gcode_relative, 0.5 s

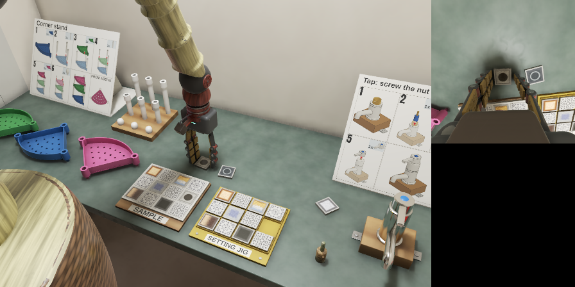R 535 -303 26, 0 0 -100, -47 -88 0, 56. Camera -285 -439 773, 76 9 -64, 7 -100 -6

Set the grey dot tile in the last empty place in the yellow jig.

G91 G1 X-0.3 Y-0.3 Z-1.5 A0.0 B0.0 C0.0 S38.5
